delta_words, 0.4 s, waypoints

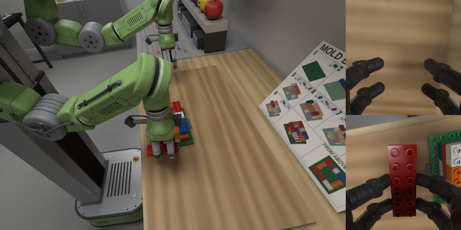R -59 448 298, 1 100 -1, -1 1 100, 25, tips 18 -20 145, 18 21 145, -18 21 146, -18 -20 145. L -55 434 758, 0 100 0, -16 0 99, 49, tips 19 33 146, 18 -33 147, -18 -33 147, -18 33 146. Base. Camera 1356, -7 72 69, 100 9 0

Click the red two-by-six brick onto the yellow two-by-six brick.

R left 23 up 2 away 87 tipaway 1 cw 41 close 15t500531484i500456472m500455472r500544473 L right 0 tipaway 0 close 1t500499499i500500500m500500499r500501499 B500500500
